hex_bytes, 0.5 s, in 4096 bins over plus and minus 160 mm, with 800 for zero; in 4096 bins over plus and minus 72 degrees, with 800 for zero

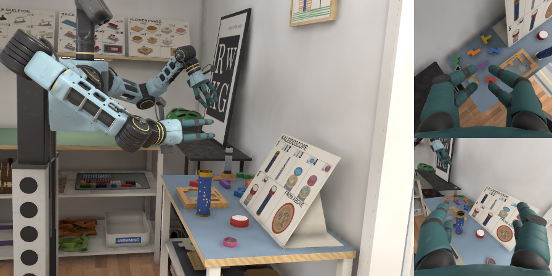R -37 186 1196, 57 7 82, 81 -25 -54, 112, tips 19 -66 131, 19 66 131, -19 66 131, -19 -66 131. L 22 153 1795, 51 85 -15, -40 8 -91, 18, tips 19 17 130, 19 -17 130, -19 -17 130, -19 17 130. Camera 501, 1 17 99, 100 -5 0

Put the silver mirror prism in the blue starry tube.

8008008008008008000008008008008008008008008008008008008006D349AC587E75F9805D0C80084382280079A82C80079A82C80086682C
